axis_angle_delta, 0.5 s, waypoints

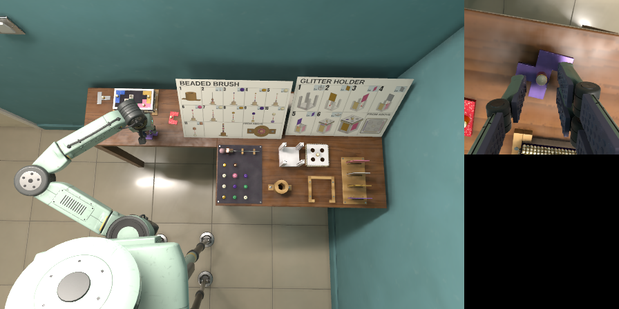R 637 1 41, 0 0 -100, -7 100 0, 30. Base. Camera 291 -311 1296, 18 -2 -98, -7 -100 1

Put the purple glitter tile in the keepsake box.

position: 0.0 -0.1 -1.3; gripper: 0.0
base: 0.0 0.0 0.0
